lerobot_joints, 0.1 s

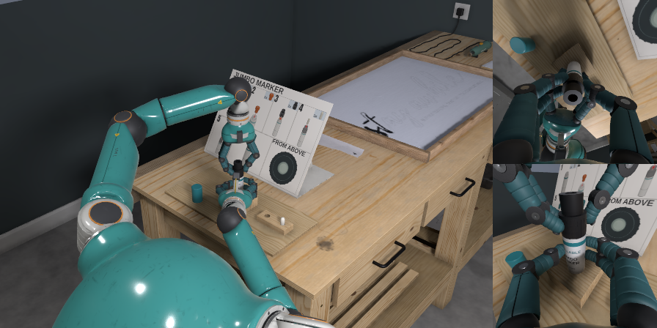R joints 69 -12 -38 80 -22 -48 130, 576 286 88, 81 56 -17, 57 -82 0, 25, tips 0 -21 145, 12 21 146, -12 21 146. L joints 113 69 -71 78 -81 100 -9, 584 289 138, 0 1 -100, 71 -70 0, 21, tips 0 19 144, 12 -17 146, -12 -21 146. Torso joints 405. Camera -430 -521 914, 68 53 -51, 61 -79 0
{"right_j1.pos": 69.3, "right_j2.pos": -12.0, "right_j3.pos": -38.3, "right_j4.pos": 79.8, "right_j5.pos": -22.4, "right_j6.pos": -48.3, "right_j7.pos": 129.9, "right_grip.pos": 20, "right_thumb_x.pos": 0.0, "right_thumb_y.pos": -21.3, "right_thumb_z.pos": 145.2, "right_index_x.pos": 11.5, "right_index_y.pos": 20.9, "right_index_z.pos": 145.7, "right_middle_x.pos": -11.5, "right_middle_y.pos": 20.9, "right_middle_z.pos": 145.8, "left_j1.pos": 113.0, "left_j2.pos": 69.2, "left_j3.pos": -71.1, "left_j4.pos": 77.7, "left_j5.pos": -81.0, "left_j6.pos": 99.7, "left_j7.pos": -9.5, "left_grip.pos": 17, "left_thumb_x.pos": 0.0, "left_thumb_y.pos": 18.7, "left_thumb_z.pos": 144.1, "left_index_x.pos": 11.5, "left_index_y.pos": -17.4, "left_index_z.pos": 145.6, "left_middle_x.pos": -11.5, "left_middle_y.pos": -21.3, "left_middle_z.pos": 145.8, "t1.pos": 405.0}

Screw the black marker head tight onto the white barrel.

{"right_j1.pos": 69.5, "right_j2.pos": -12.1, "right_j3.pos": -38.3, "right_j4.pos": 79.5, "right_j5.pos": -22.3, "right_j6.pos": -48.1, "right_j7.pos": 129.9, "right_grip.pos": 8, "right_thumb_x.pos": 0.0, "right_thumb_y.pos": 6.4, "right_thumb_z.pos": 132.3, "right_index_x.pos": 11.5, "right_index_y.pos": -1.3, "right_index_z.pos": 136.7, "right_middle_x.pos": -11.5, "right_middle_y.pos": -1.7, "right_middle_z.pos": 137.0, "left_j1.pos": 112.1, "left_j2.pos": 68.9, "left_j3.pos": -69.4, "left_j4.pos": 78.2, "left_j5.pos": -81.8, "left_j6.pos": 100.4, "left_j7.pos": -35.8, "left_grip.pos": 5, "left_thumb_x.pos": 0.0, "left_thumb_y.pos": -6.3, "left_thumb_z.pos": 131.8, "left_index_x.pos": 11.5, "left_index_y.pos": 2.6, "left_index_z.pos": 137.1, "left_middle_x.pos": -11.5, "left_middle_y.pos": 1.6, "left_middle_z.pos": 136.8, "t1.pos": 405.0}
